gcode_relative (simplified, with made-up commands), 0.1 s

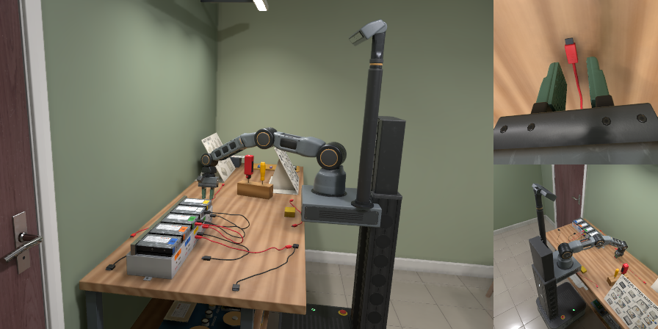R 652 -146 40, 0 18 -98, 100 -2 0, 28. Base. Camera 216 1671 598, 13 -97 -20, -99 -14 3

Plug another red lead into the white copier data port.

G91 G1 X-0.3 Y1.0 Z-2.4 A0.0 B0.0 C0.0 S22.0
